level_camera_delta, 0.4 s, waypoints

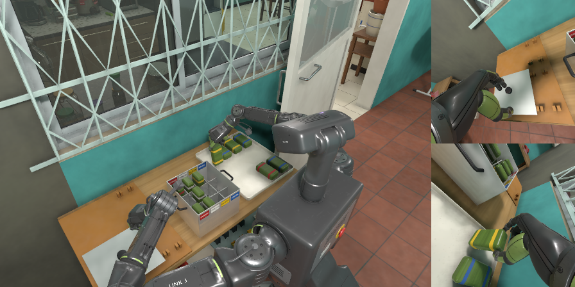R -5 964 1185, -21 94 27, -78 1 -62, 33, tips 15 14 124, 15 79 125, 6 45 63, -10 42 56, -22 42 51. L -239 871 639, -1 100 1, 88 1 -47, 50, tips 15 -14 124, 24 -79 125, 7 -79 125, -10 -40 66, -22 -39 60. Base. Camera 1089, 0 62 78, 100 1 0

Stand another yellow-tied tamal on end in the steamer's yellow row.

R502372461498553496485t501509499i501492499m500500500r500499501l500500500 L500500500500500500499t500500500i500500500m500500500r500500500l501500499 B500500500
